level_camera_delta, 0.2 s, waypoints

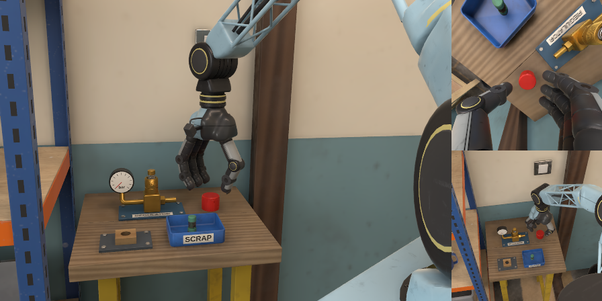R -24 328 967, 1 100 0, -84 1 55, 56, tips 0 -41 176, 30 39 178, 0 38 178, -30 39 178. Camera 398, 1 25 97, 100 -3 0

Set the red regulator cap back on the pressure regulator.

R500505500500500500500t500500500i500499500m500499500r500499500
